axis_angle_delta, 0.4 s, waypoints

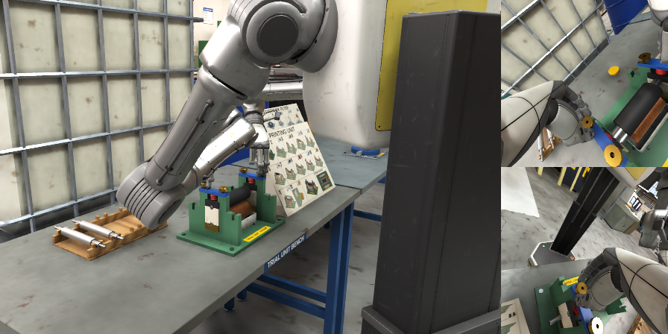R 614 -37 179, 0 1 -100, -95 31 1, 21, tips 15 31 135, 25 69 136, 7 69 136, -11 44 71. L 568 169 180, 0 -1 -100, -97 -24 0, 23, tips 15 -29 135, 25 -68 136, 7 -68 135, -11 -43 71. Base. Camera -534 568 539, 87 -43 -26, -44 -90 2

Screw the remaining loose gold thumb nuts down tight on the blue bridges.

right position: 0.0 -0.1 0.0; rotation: -0.34 0.05 -0.94 2.0; gripper: 0.2; thumb: 0.3 3.0 -1.2; index: -0.2 -1.4 -0.5; middle: -0.1 -1.3 -0.6; ring: 0.0 0.0 -0.3
left position: -0.1 -0.2 0.0; rotation: 0.24 -0.10 -0.97 2.2; gripper: 0.3; thumb: 0.2 -2.3 -0.8; index: -0.1 1.0 -0.4; middle: -0.1 0.9 -0.5; ring: 0.0 0.0 -0.3
base: 0.0 0.0 0.0
